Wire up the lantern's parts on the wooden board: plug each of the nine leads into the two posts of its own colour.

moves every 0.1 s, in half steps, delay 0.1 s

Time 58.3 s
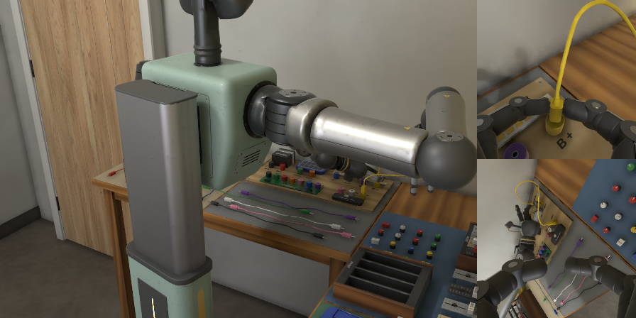C524 R615642569505571570507570429016t500482629i523599632m500516630r477602629e586590447 L620701660588541522524501403009t500514629i523397629m500487631r477397629e498620649

L494510499t500494495i500502501m500512492r500502501
L494518499t500487490i500503503m500523483r500503503
L493522497t500481486i500505504m500528476r500505504
L491524498t500482488i500506504m500527479r500506504
L489526496t500482488i500506505m500528479r500506505
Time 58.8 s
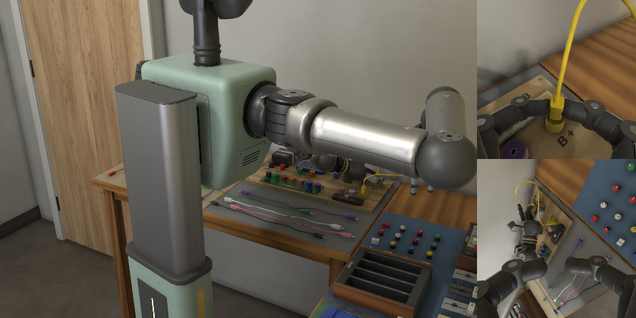C524 R615642569505571571507570429016t500482629i523599632m500516630r477602629e586590447 L620703660589541522524501403006t500513628i523405636m500489629r477405636e498622647

Li500507505r500507505
Lt500482487i500507504r500507504
hold
Li500504502m500528478r500504502
L491512498t500490494i500500501m500516490r500500501
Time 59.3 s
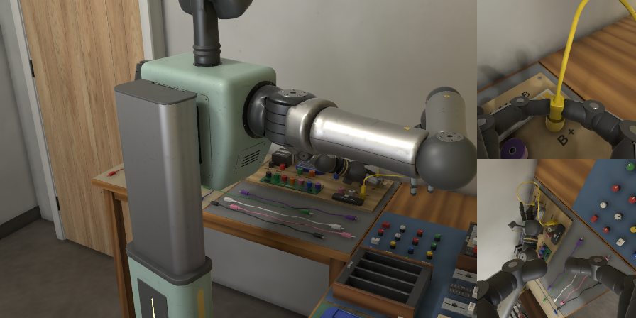C524 R615642569505571571507570429016t500482629i523599632m500516630r477602629e586590448 L620704660589541523524501403006t500513628i523414641m500489629r477414641e499623647

L496502499t500501500i500497499m500501500r500497499
L498496498m500500501
Lt500501500m500499500
L489492498t500501500i500498498r500498498
L473484495t500501500i500497498m500499500r500497498
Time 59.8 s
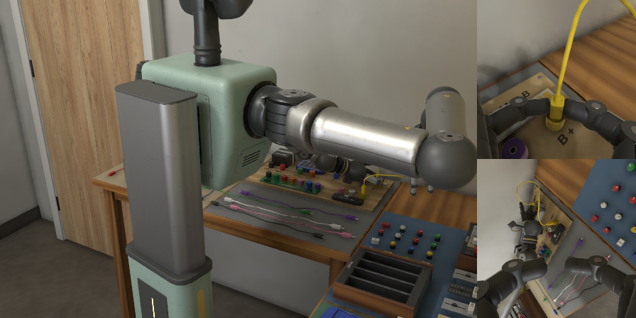C524 R615642569505571570507570429016t500482629i523599632m500516630r477602629e586590448 L619704660588542522524501403010t500515628i523412641m500487630r477412641e498621648

L444474496t500503499m500498499
L412466496t500503500i500493495r500493495
R487500504498500500500 L397462484i500493494m500498500r500493494
R474508513494500503500 L397460460t500501501i500493494r500493494
R452518527489502506500 L409460433m500499501
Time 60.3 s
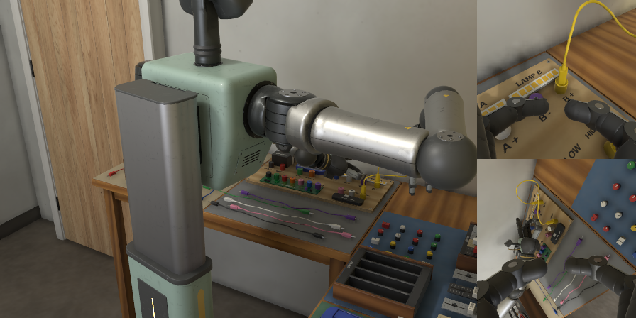C524 R613643570504572569506569428016t500482629i523599632m500516630r477602629e587590449 L597695655588542523524501403015t500517628i523408638m500485630r477408638e485608663

R428528542483504509500 L423460410
R410536553478504514500 L431460409491498506500
R401538557474504515500 L427458422479494516500i500495496r500495496
R399538559474504515500 L421454456470488524500
R399538559476506515500 L414452497466486526500i500494495r500494495
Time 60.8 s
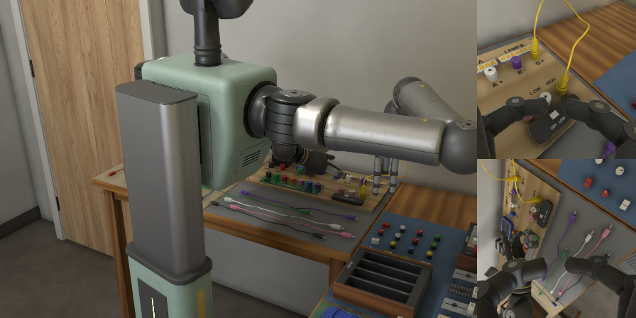C524 R590653584496584554495553416016t500482629i523599632m500516630r477602629e605592473 L576685636582554520530491405016t500518629i523407637m500484630r477406637e473599671

R399540557476508515500e554502649 L410450529466482526500i500495496r500495496
R397540557478508514500 L409452545466478526500
R399540557480510514500 L410454553465474523500e420442517
R400540555480510514500 L412454555465472521500i500496497r500496497e421444510
R398540555484510513500 L412454553466470516500i500496497r500496497e414456506
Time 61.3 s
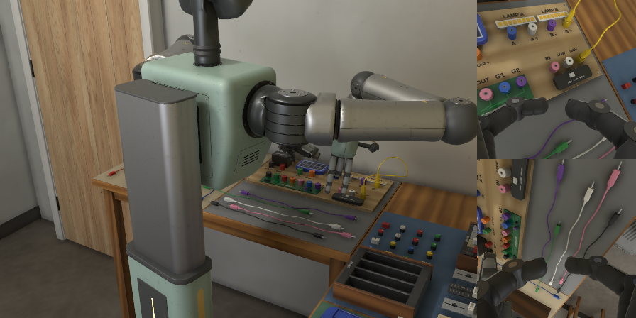C524 R563665599488592536482534408016t500482629i523599632m500516630r477602629e613595514 L553672647565575515552471419016t500518629i523403635m500484630r477403634e449584677

R397542557486510513500 L410454553468468512500i500496497r500496497e400464500
R397542557486510515500 L408456553469466508500i500496496r500496496
R399540557489510516500 L408456553470466503500
R400542553491510516500 L410456553473466499500i500497497r500497497
R400542553491510518500 L410456553475466494500
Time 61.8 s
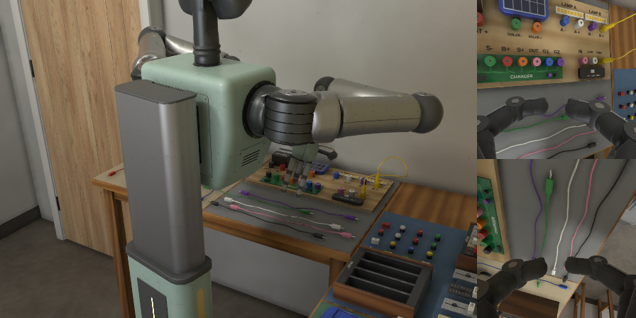C524 R535677615478594526470519407016t500482629i523599632m500516630r477602629e605604547 L528661661557581512574455450016t500518629i523398630m500484630r477398630e418580674

R400542555493510520500 L408456551476468490500
R402542554493510520500 L408456551475468486500
R404540552493508520500 L410456551477470486500
R402542552492508522500 L408456551479474484500
R406544552492506524500e438544548 L413458548481478483500
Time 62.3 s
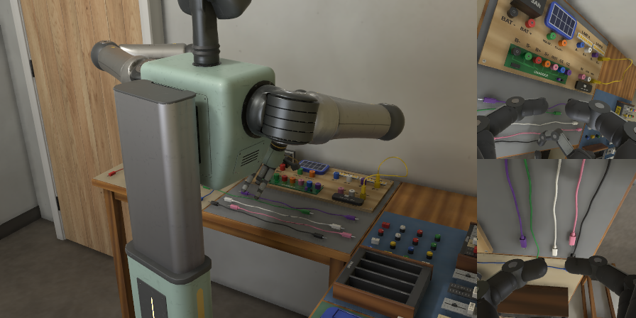C524 R508688630462590521459504409016t500482629i523599632m500516630r477602629e589617566 L503649676564576511577438484016t500518629i523398629m500484630r477398629e383590657

R408546551494506523500 L420462543483480485500
R419552545494504521500 L437468534488486490500e456536447
R435564534495504517500 L457478522493492493500
R461560521498502513500 L478486512497496496500
R485548509
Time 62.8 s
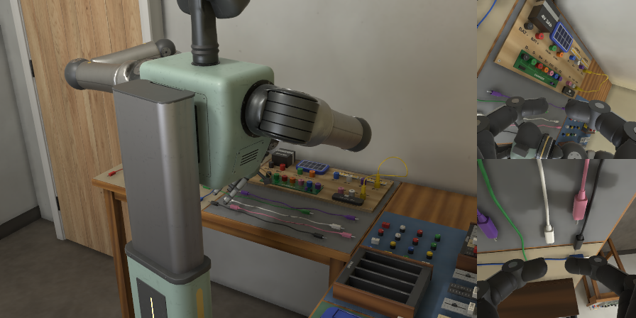C524 R487704642448584517457491410016t500482629i523599632m500516630r477602629e573629574 L488642685570571511571430500016t500518629i523398629m500484630r477398629e371599644

R500526500 L502498498500500500500
R501510496 L501498496
R502500498500502500500 L499498496
hold
R500498498500500500500
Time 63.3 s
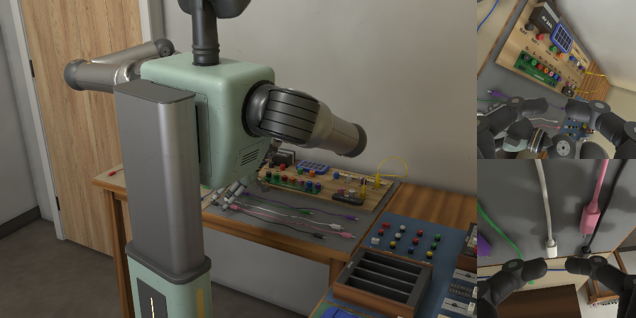C524 R487707642447583517456490411016t500482629i523599632m500516630r477602629e572631574 L488642685570571511571430500016t500518629i523398629m500484630r477398629e371599644

hold
R501498496
L503498495
L505500495
hold
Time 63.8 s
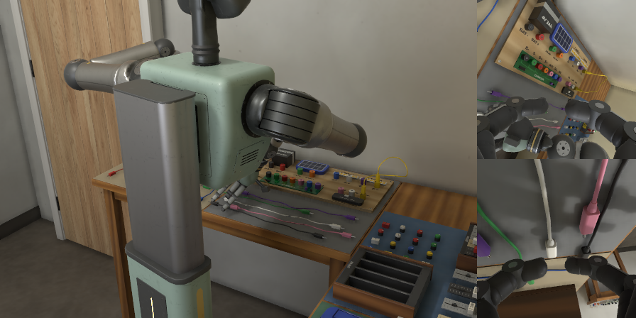C524 R487707642447583517456490411016t500482629i523599632m500516630r477602629e572631574 L489642685570571511571430500016t500518629i523398629m500484630r477398629e371598645

hold
L499496496
hold
R498502500500502500500
R496504503500504500500
R494506503500506500500
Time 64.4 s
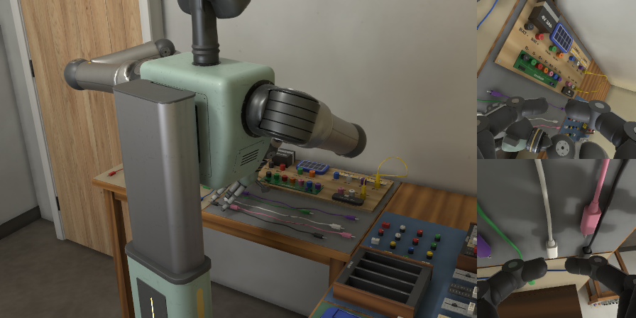C524 R487708643447583517455490411016t500482629i523599632m500516630r477602629e571631574 L489642685570571511571430500016t500518629i523398629m500484630r477398629e371598645

R494506503502506500500
R496508501
R498508498
R500508498
R500510498
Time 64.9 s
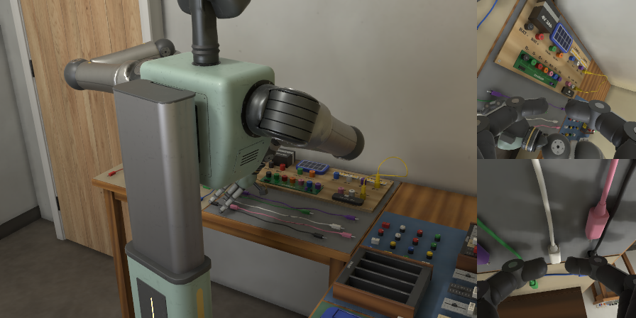C524 R486711643448583519453491412016t500482629i523599632m500516630r477602629e570633574 L489642685570571511571430500016t500518629i523398629m500484630r477398629e371598645

R500510498
R500510498
R499510496
R499510496
R501510496i500502498
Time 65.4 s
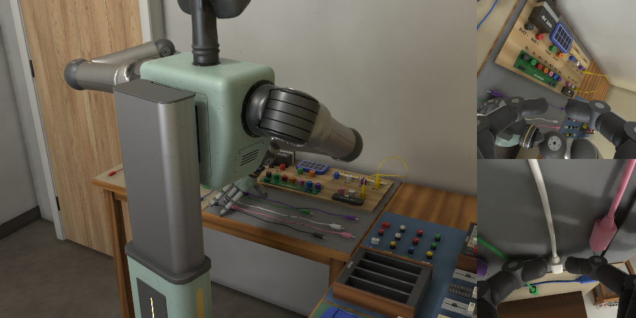C524 R486713644448583519453491412016t500482629i523600631m500516630r477602629e569634574 L489642685570571511571430500016t500518629i523398629m500484630r477398629e371598645

R501498496i500502498
Rt500500501i500503498
R500498498
Ri500503497
hold
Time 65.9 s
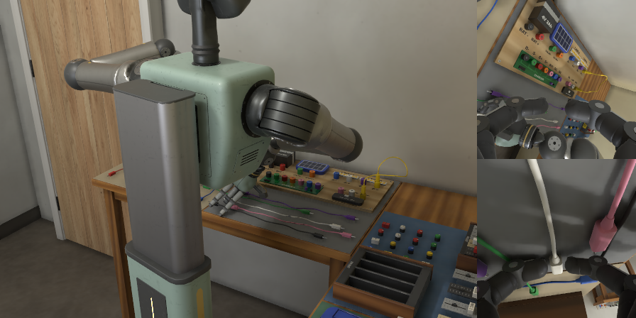C524 R486713644448583519453491412015t500482629i523603629m500516630r477602629e569634574 L489642685570571511571430500016t500518629i523398629m500484630r477398629e371598645

hold
R502500498t500503500m500498501
Rt500505500m500496501
R499500496i500500501m500495500
R499500496t500504500m500495500
Rt500499500m500499499
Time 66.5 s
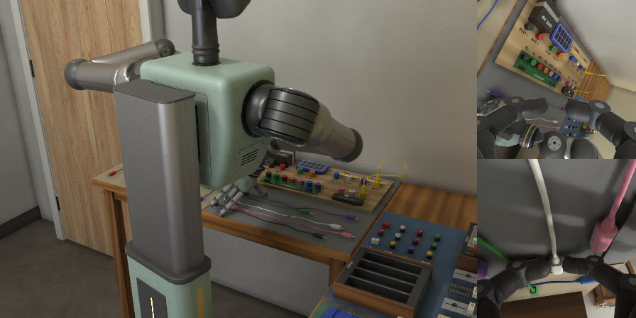C524 R486713644448583520453491412009t500486629i523604628m500512631r477602629e569634573 L489642685570571511571430500016t500518629i523398629m500484630r477398629e371598645

Rt500504497i500497502m500491495r500498502
Rt500510493i500496504m500482488r500494505
Rt500514491i500494505m500478484
Rt500512492i500492506m500481487r500494505
Rt500513491m500479485r500494505
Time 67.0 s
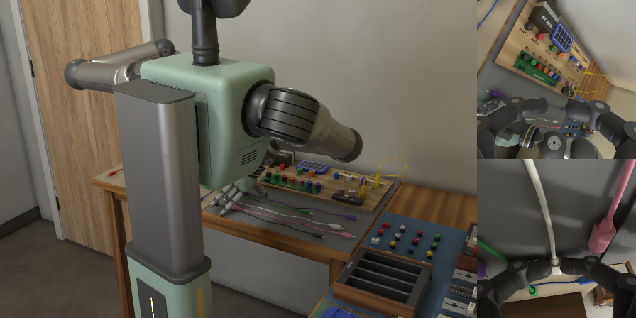C524 R486714643448583519453490412006t500486628i523600632m500510630r477597634e569634574 L489642685570571511571430500016t500518629i523398629m500484630r477398629e371598645

R500496500i500494505r500493505
R502482500t500515491i500494505m500477485r500493505
R504460499502500498500i500494505
R511432496504496487500t500513492i500493505m500479486r500495503
R526414495507492474500t500510494i500493504m500484490
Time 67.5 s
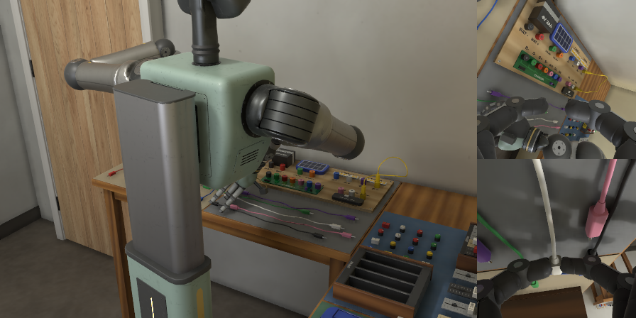C524 R487706643451585519453493412006t500487629i523593637m500511631r477588640e571630575 L489642685570571511571430500016t500518629i523398629m500484630r477398629e371598645

R552424493510486464500t500507496i500495503m500488493r500496502
R575448490509480458500i500495503r500497502
R590466490508476456500t500509494i500494503m500486491r500497501
R596478491508474456500t500511493i500495503m500483489
R600482490507472458500t500510494i500496502m500484490
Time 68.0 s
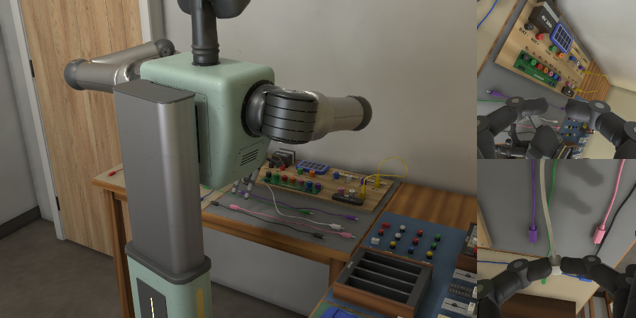C524 R508693642482596521473516405006t500487629i523583643m500510631r477582643e576610580 L489642685570571511571430500016t500518629i523398629m500484630r477398629e371598645

R597482488505470458500t500508495i500496502m500487492r500496502e513426506
R597482488505470460500t500507496i500497501m500489494r500495502e511420504
R596482489505468460500e512436498
R597482488505468460500i500498501e515448493
R595484487503468459500i500498501e505442495
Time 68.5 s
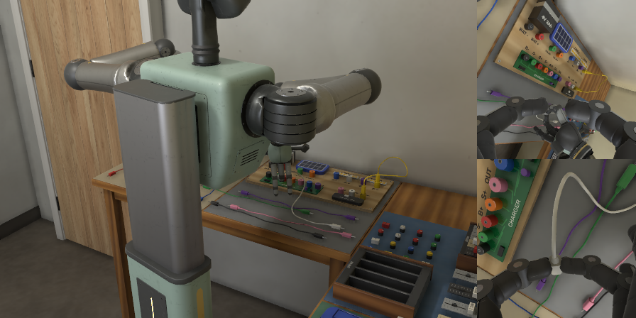C524 R535688639512596525509524403006t500487629i523579645m500510631r477577645e581593579 L489642685570571511571430500016t500518629i523398629m500484630r477398629e371598645

R597484488504470457500e496436501
R594484489506472454500
R591484487506476452500
R591486487507478448500
R590488490507482448500m500488493r500501500
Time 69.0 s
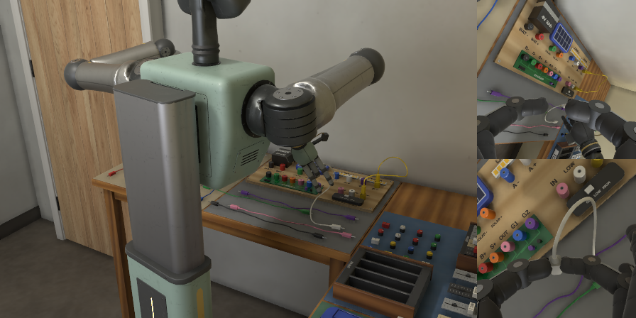C524 R562684637544582537543517411006t500487629i523578645m500510631r477577645e580581579 L489642685570571511571430500016t500518629i523398629m500484630r477398629e371598645

R590494494506484446500
R591504506507488448500t500509494m500486491
R588518516506492456500t500511493m500484489
R582530528505496473500t500512492m500481487e503548504
R574538535t500513491m500479485e535552481
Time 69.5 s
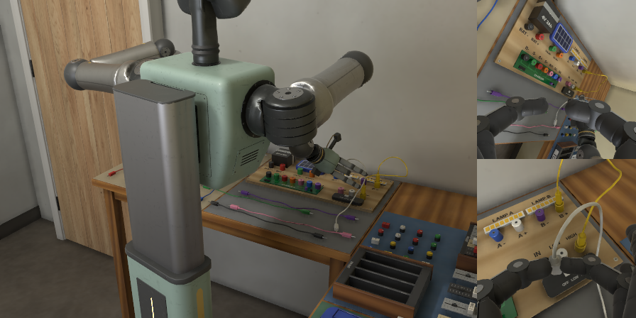C524 R587687641568557546556500417006t500487629i523578645m500510631r477578645e575587583 L489642685570571511571430500016t500518629i523398629m500484630r477398629e371598645

R556532526t500515490m500477484e542544472
R533520516e528532477
R511508506e514516489
R500502500t500512493i500499500m500482488r500499500e505508495
Rt500508495i500498501m500487492r500497501
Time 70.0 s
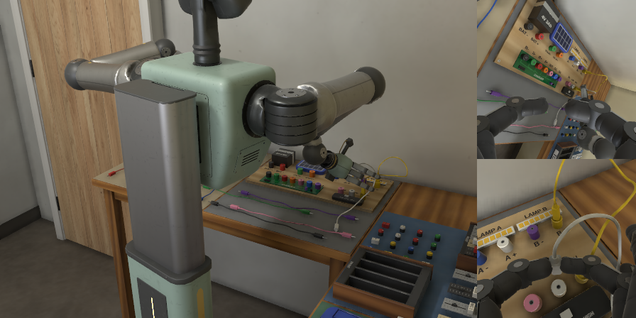C524 R595692645569556546556500417006t500487629i523577645m500511631r477578645e582594578 L489642684570571511571430500016t500518629i523398629m500484630r477398629e371599644

Rt500507496m500489494r500498501
hold
Ri500500499r500501499
R501498496
hold
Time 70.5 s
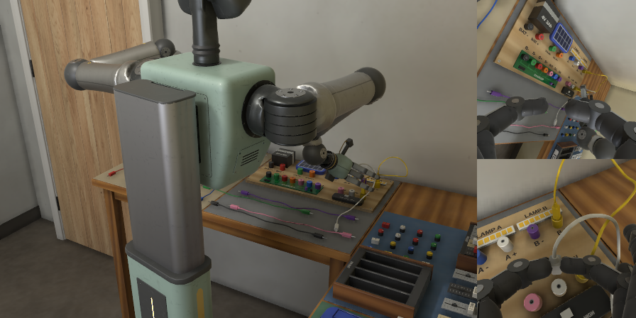C524 R595692645569556546556500417006t500487629i523576646m500510631r477576646e582594578 L489642685570571511571430500016t500518629i523398629m500484630r477398629e371599645

hold
hold
R490516492498500498500t500509495i500502500m500486492r500501500e502526500
R483530487497500496500t500509494m500486491e499550496
R488530490i500501500e499544496
R495522495e503528495
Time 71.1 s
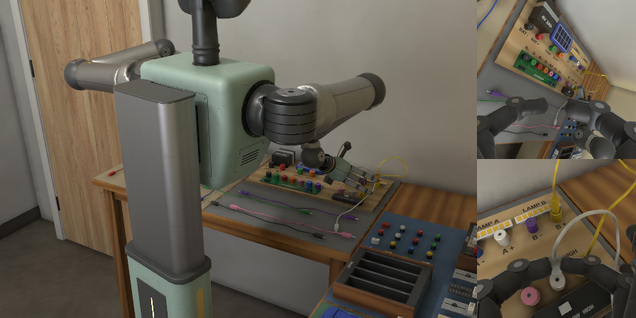C524 R593697644570556545556498417006t500487629i523578645m500510631r477578645e582601577 L489642685570571511571430500016t500518629i523398629m500484630r477398629e371598644

R500516498e503520495
R499514496e503520493
R499510496t500510494m500484490e501514496
Rt500513492m500480486
Rt500515491m500477484
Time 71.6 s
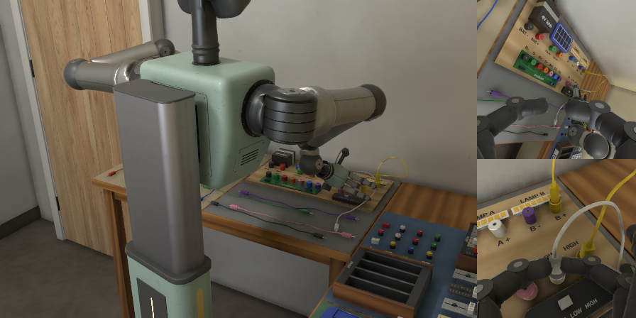C524 R593700644570555546556498417006t500487629i523578645m500511631r477578645e583605575 L489642684570571511571430500016t500518629i523398629m500484630r477398629e371598644

Rt500516489m500475481
Rt500518487m500472478
Rt500520486m500470475
hold
hold
Rt500520485
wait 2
R501508496
R501514496
R501514496
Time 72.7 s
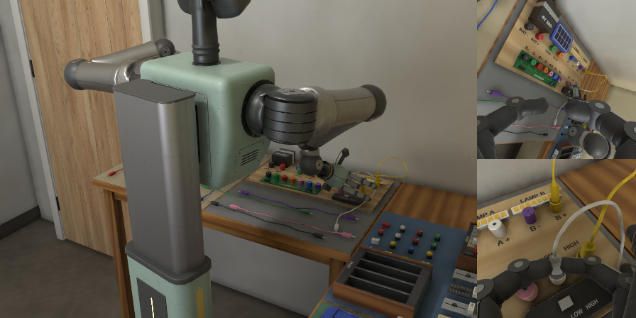C524 R593701644570555546556499417006t500487629i523578645m500511631r477578645e583606576 L489642684570571511571430500016t500518629i523398629m500484630r477398629e371598645

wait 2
R501506496
hold
R501504496t500519486i500501499m500471476r500501500
R501500496t500512492i500510495m500480486r500510495
R501498496t500501498i500517491m500496496r500517490
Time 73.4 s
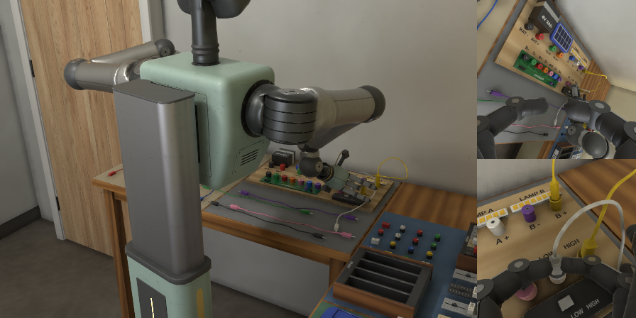C524 R593702644570555546556498417006t500487629i523578645m500511631r477579645e583606576 L489642684570571511571430500016t500518629i523398629m500484630r477398629e371598645

Rt500495500i500518489m500505500r500518488
R495494493i500513491m500506500r500513491
R481488483t500495501m500506501r500510493
R462482472498500500500t500497500m500503500r500506495
R440472458497500505500t500499500i500504496m500501500e488502510
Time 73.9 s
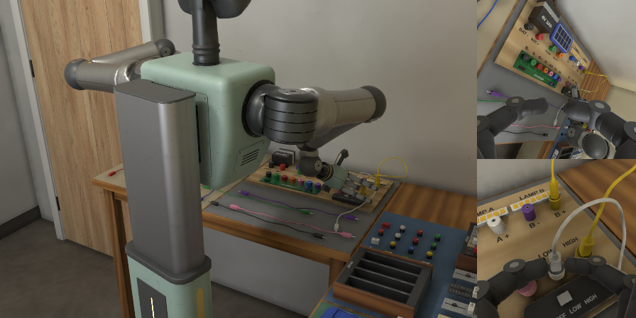C524 R590700642569556545556498417016t500482629i523598633m500516631r477600631e583607575 L489642685570571511571430500016t500518629i523398629m500484630r477398629e371598644

R437466455491500516500i500504497e478446526
R459466465476502535500t500501500m500499500r500501499e516406501
R477466474463502552500e557412457
R486464480461500562500e570434436
R486454480467500555500e552450442
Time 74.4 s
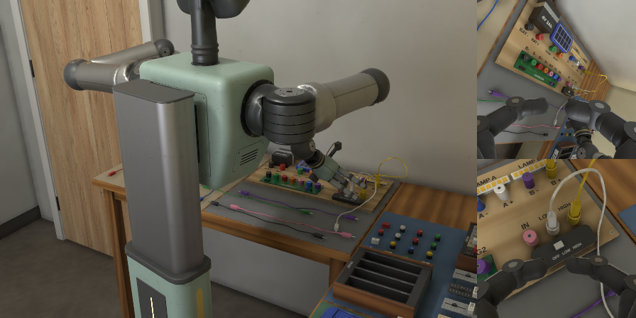C524 R578692632549581531556498417016t500482629i523602630m500516630r477602629e590589570 L489642685570571511571430500016t500518629i523398629m500484630r477398629e371598645

R479436475483498530500e524448467
R475428474502498498500e486418503
R475442476522500465500e436410550
R480460479533500449500e386426588
R489470482535500447500e359456599
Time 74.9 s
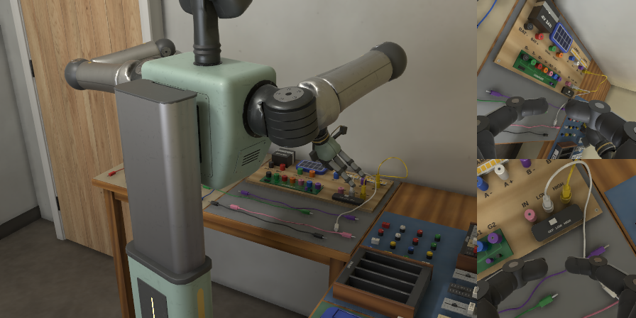C524 R572678626548582531556499417015t500482629i523602629m500516630r477602629e581570575 L489642684570571511571430500016t500518629i523398629m500484630r477398629e371598644

R494476487530500454500e362492588
R494484491521500470500e383504562
R499490492513502483500e411498539
R501494494506502491500e451498519
R499498496
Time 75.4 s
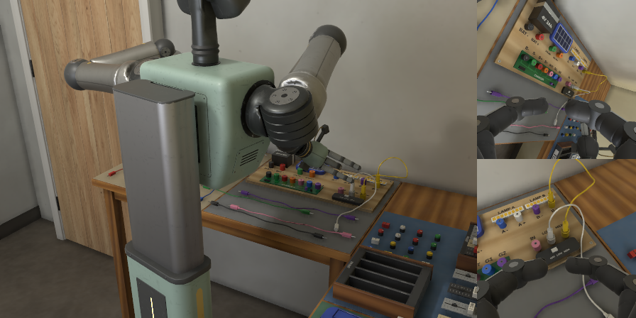C524 R571672624569556546556499417015t500482629i523602629m500516630r477602629e554568590 L489642685570571511571430500016t500518629i523398629m500484630r477398629e371598645

hold
hold
hold
hold
R498498498
hold
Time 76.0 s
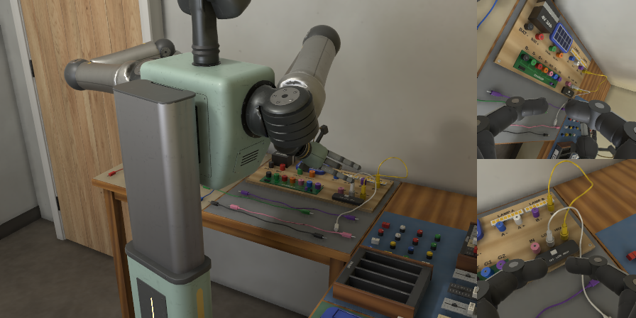C524 R571673624570555545556498417015t500482629i523602629m500516630r477602629e553569590 L489642685570571511571430500016t500518629i523398629m500484630r477398629e371599645

hold
hold
B500501497
B498506484
B496513466
B494519451
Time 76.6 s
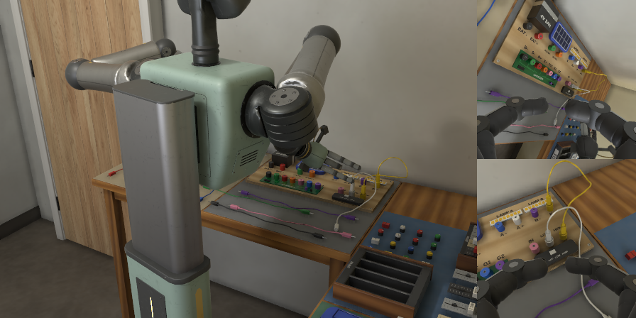C524 R573673622571556543553498415015t500482629i523602629m500516630r477602629e553568587 L493642684570571509571430497016t500518629i523398629m500484630r477398629e374599651

B494521445
B494521447
B495516458
B497509476
hold
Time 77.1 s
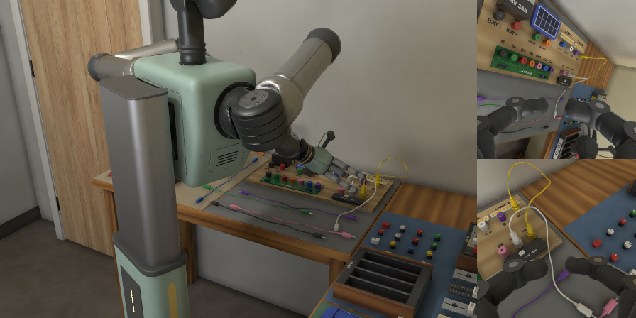C524 R576672608578555530537498407015t500482629i523602629m500516630r477602629e552568578 L509642684571571496569430485016t500518629i523398629m500484630r477398629e386598670

hold
hold
hold
hold
R506492487501500508500 L508506486499500504500
